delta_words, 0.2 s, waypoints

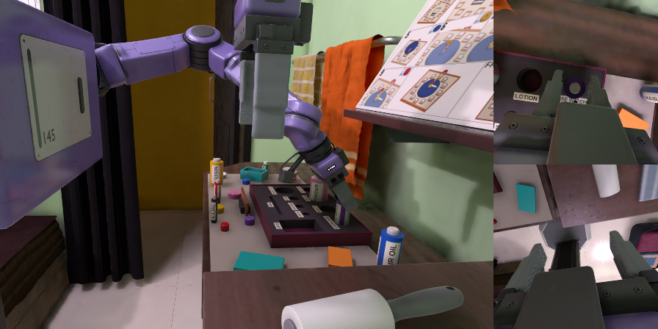R 14 36 337, 0 100 0, 14 0 -99, 94. L 229 240 652, 57 82 7, 12 0 -99, 37. Base. Camera 333, 1 25 97, 100 -4 0

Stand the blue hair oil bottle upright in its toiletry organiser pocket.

R right 0 L left 4 up 30 near 8 tipaway 0 B500500500
